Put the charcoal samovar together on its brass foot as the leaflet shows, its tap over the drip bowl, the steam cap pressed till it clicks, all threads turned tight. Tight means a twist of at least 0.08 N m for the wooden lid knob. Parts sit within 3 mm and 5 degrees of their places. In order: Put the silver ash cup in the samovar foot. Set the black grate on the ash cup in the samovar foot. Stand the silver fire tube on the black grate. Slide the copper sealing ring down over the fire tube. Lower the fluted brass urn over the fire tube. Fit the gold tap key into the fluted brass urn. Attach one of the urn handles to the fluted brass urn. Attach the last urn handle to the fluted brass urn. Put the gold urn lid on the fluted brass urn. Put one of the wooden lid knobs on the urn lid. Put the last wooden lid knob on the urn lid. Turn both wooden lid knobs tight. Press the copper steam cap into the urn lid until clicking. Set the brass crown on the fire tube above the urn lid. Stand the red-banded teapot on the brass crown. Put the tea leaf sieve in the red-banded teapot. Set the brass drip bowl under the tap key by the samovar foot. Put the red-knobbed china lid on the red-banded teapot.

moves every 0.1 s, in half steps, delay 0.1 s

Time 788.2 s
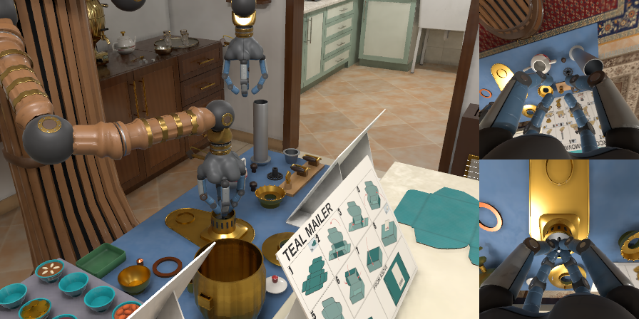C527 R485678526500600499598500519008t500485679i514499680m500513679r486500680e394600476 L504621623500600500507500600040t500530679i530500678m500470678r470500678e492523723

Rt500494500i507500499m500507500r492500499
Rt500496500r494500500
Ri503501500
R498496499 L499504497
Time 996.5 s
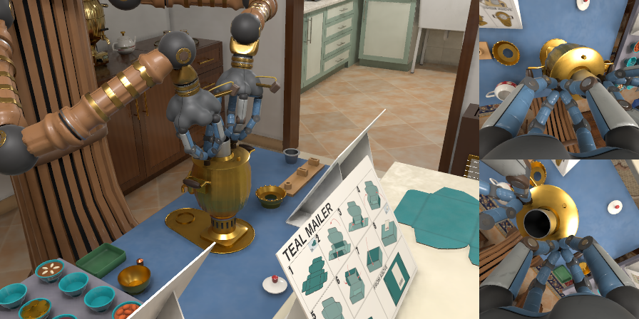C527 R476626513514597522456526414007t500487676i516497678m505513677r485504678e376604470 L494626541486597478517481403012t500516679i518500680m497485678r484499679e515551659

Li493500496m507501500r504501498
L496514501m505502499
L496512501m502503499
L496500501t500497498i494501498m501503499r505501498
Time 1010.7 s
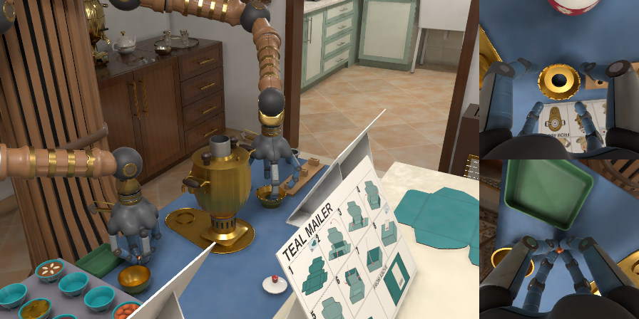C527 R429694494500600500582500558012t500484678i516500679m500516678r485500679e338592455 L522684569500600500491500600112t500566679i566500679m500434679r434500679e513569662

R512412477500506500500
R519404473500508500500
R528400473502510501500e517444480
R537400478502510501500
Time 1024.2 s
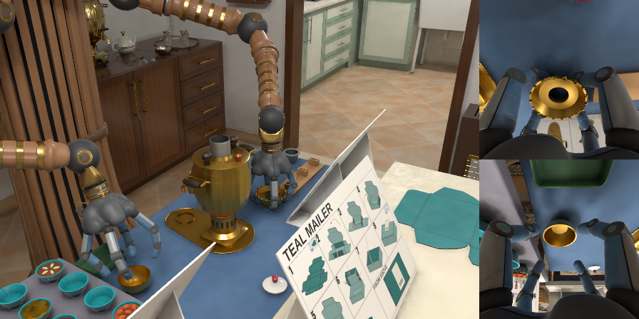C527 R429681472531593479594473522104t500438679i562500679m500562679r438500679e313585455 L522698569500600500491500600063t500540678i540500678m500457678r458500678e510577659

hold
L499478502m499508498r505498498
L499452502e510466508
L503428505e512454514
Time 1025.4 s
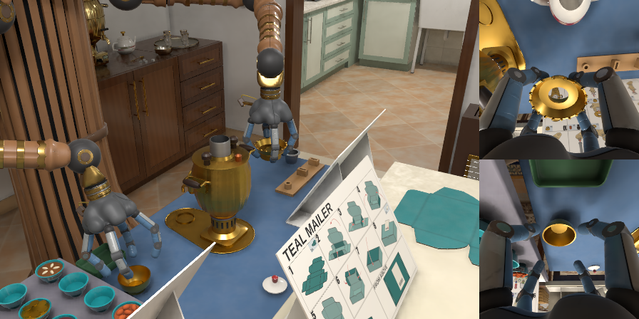C527 R429681472531593479594473522104t500438679i562500679m500562679r438500679e313585455 L521652569501600499488501599063t500539678i540500678m500457678r458500678e515551669

L470404476499498502500e502450482
L461412466500498500500e502450475
L455418458e502458463
L447426449499498502500e501462452
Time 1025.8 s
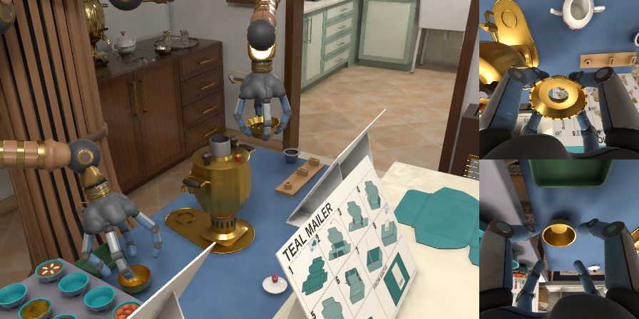C527 R429681472531593479594473522104t500438679i562500679m500562679r438500679e313585455 L514632563501600498486502599063t500539678i540500678m500457678r458500678e515539667

L443434443497496501500e500468443
L440446438e498470436
L438454433e496478427
L438462427500498500500e493482418
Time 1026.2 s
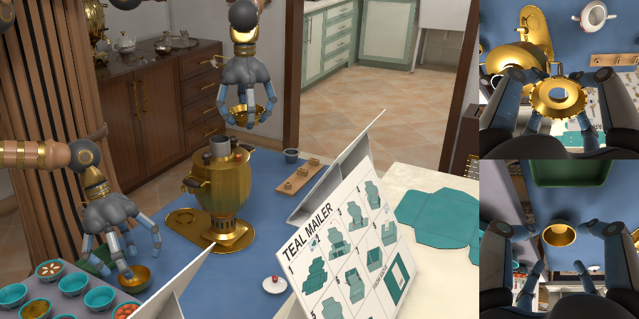C527 R429681472531593479594473522104t500438679i562500679m500562679r438500679e313585455 L502618550501600498484503599063t500539678i540500678m500457678r458500678e515532656

L438470425497496501500t500497499i497499499m498509497r506499498e490488415
L442478426e488492420
L450482433498498499500e486496422
L464488450e488498441
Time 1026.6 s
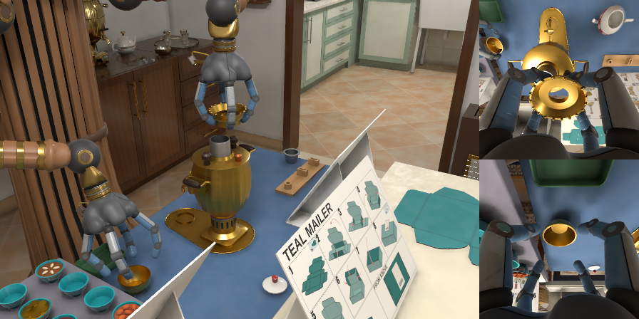C527 R429681472531593479594473522104t500438679i562500679m500562679r438500679e313585455 L489612533500600497482503598063t500539678i540500678m499457678r459500678e513528638

L477492467e492500466
L490496486e495502482
L496500499e498500493
hold
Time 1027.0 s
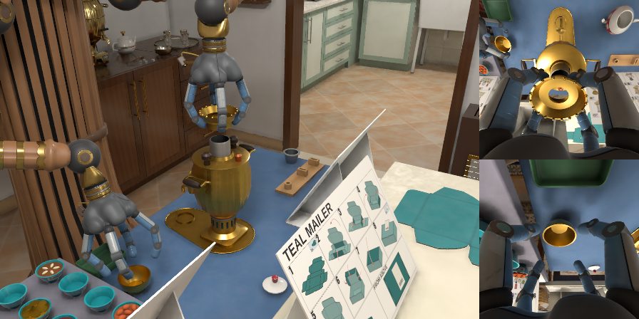C527 R429681472531593479594473522104t500438679i562500679m500562679r438500679e313585455 L485611526501600497482503598063t500539678i540500678m499457678r458500678e511528629

hold
hold
hold
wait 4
L496512505497500497500
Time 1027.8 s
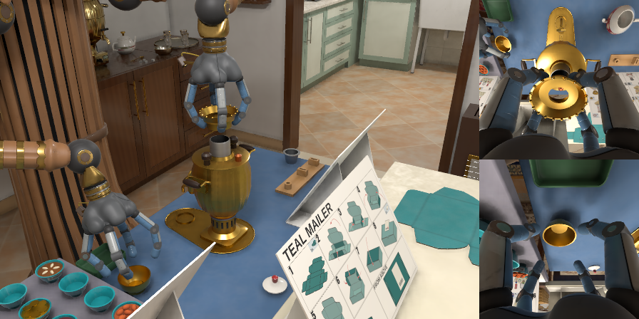C527 R429681472531593479594473522104t500438679i562500679m500562679r438500679e313585455 L485611526501600497482503598063t500539678i540500678m499457678r458500678e511528629

L493526508494500494500
L494532511492500491500
L495528509492500491500
L495524509494500492500
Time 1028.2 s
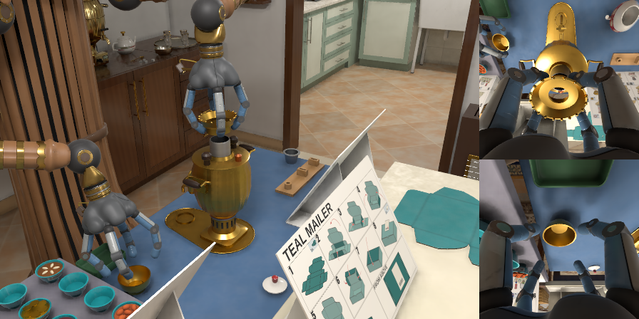C527 R429681472531593479594473522104t500438679i562500679m500562679r438500679e313585455 L484615527505600493482508598063t500539678i540500678m499457678r458500678e511530630

L494518506496500494500m500509497r506498498
L496514505
L499512502e499500496
L504506499
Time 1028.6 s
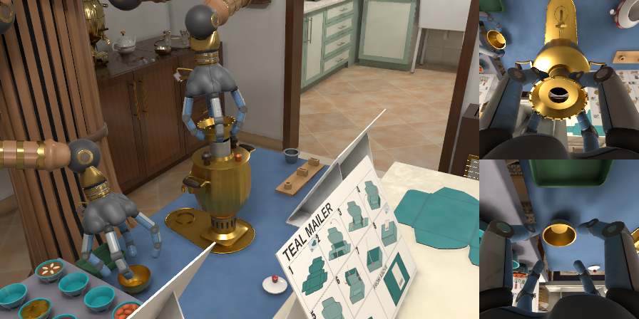C527 R429681472531593479594473522104t500438679i562500679m500562679r438500679e313585455 L483620528509599490482511598063t500539678i540500678m500457678r459500678e512531631

L507502498499500502500
L507504498505500510500
L504506499511500516500
L502508501508500513500
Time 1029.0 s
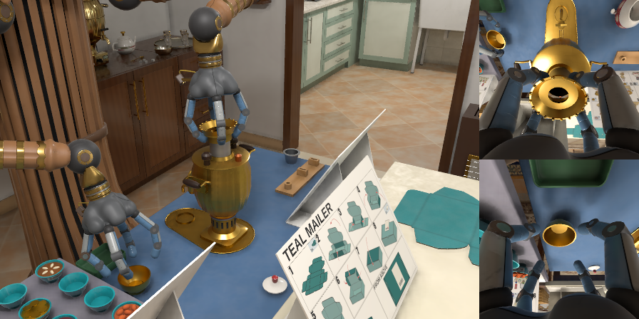C527 R429681472531593479594473522104t500438679i562500679m500562679r438500679e313585455 L485621527506600492482509598063t500539678i540500678m500457678r459500678e512532631

L499510504
L498514506
L499516504
L499514502
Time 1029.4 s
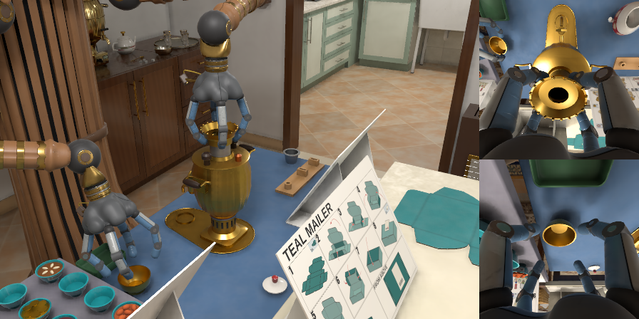C527 R429681472531593479594473522104t500438679i562500679m500562679r438500679e313585455 L485623527500600496482504598063t500539678i540500678m500457678r459500678e512535629

L499510502
hold
hold
hold
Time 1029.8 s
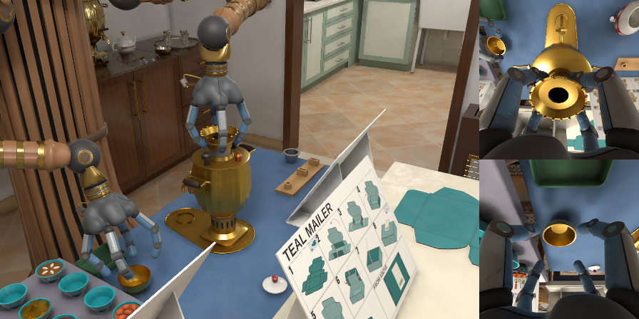C527 R429681472531593479594473522104t500438679i562500679m500562679r438500679e313585455 L484625527500600496482504598063t500539678i540500678m500457678r459500678e512537629

hold
hold
L501500504
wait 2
L499500504
hold
Lt500498500i498499500m499507498r504499499
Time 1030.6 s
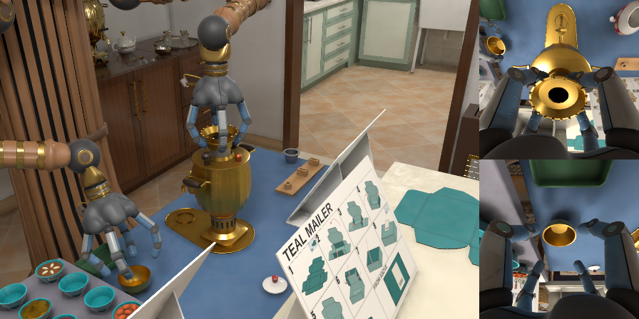C527 R429681472531593479594473522104t500438679i562500679m500562679r438500679e313585455 L485625527500600496482504598064t500540678i541500678m500456678r458500678e512537629

Lt500499500i499500500m500502499r501500500
Lt500501500i501500500m500499500r499500500
Li501500500m500499500r499500500
Lt500502500i502500500m500498500r498500500
Lt500503500i503500500m500498500r497500500
Lt500507500i507500500m500494500r494500500
Lt500513500i512500500m500488500r488500500
Lt500517500i517500500m500484500r483500500
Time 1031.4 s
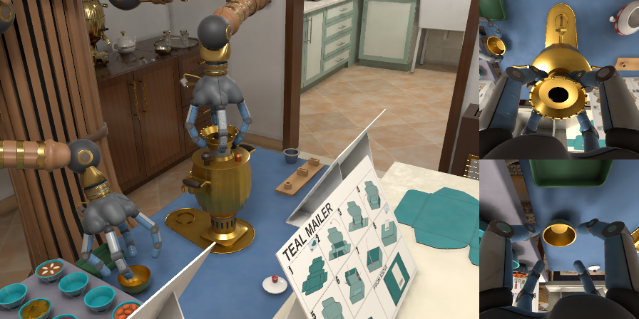C527 R429681472531593479594473522104t500438679i562500679m500562679r438500679e313585455 L485625527500600496482504598071t500544678i544500678m500453678r455500678e512537629

Lt500516500i516500500m500485500r484500500
Lm500492500r490500501
hold
L499498504
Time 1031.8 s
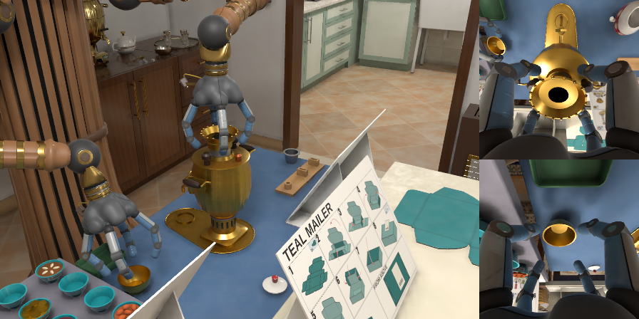C527 R429681472531593479594473522104t500438679i562500679m500562679r438500679e313585455 L485625527500600496482504598106t500562678i561500679m500437678r438500678e512537629

L499476504e496478492
L500452506t500503500i504500500m500497500r497500500
L501438511t500507500i508500500m500492500r493500500
L503438522
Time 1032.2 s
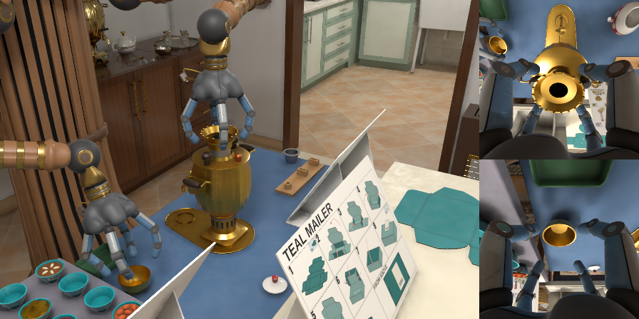C527 R429681472531593479594473522104t500438679i562500679m500562679r438500679e313585455 L485620527500600496482504598108t500564678i564500679m500437678r436500679e512533630

L509442549502500501500e503462541
L516452579e507462570
L518468599502498501500e508472587
L516486606e506486592
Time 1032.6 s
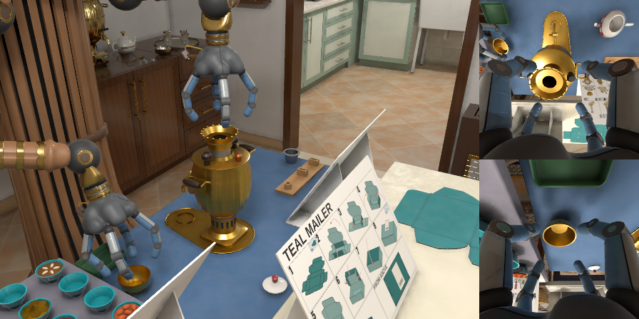C527 R429681472531593480594473522104t500438679i562500679m500562679r438500679e313585455 L487607537500600496482504598121t500570678i571500678m500429678r430500679e513525641

L511512607504500501500e504498592
L508536604504500501500e501510587
L504558596
L503570587
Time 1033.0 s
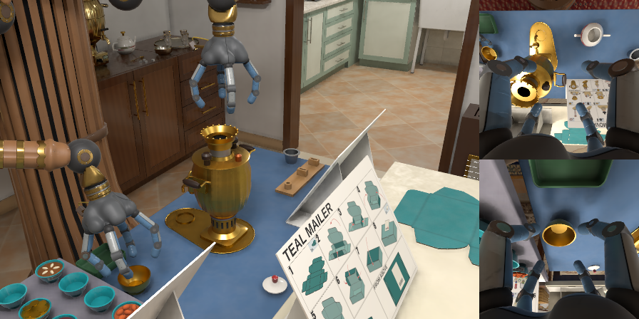C527 R429681472531593479594473522104t500438679i562500679m500562679r438500679e313585455 L489609559500600497481503598121t500570678i571500678m500429678r430500679e514524662

L501578580504500501500
L499582573e496536551
L499588567e495536549
L500590563503498499500e495540542
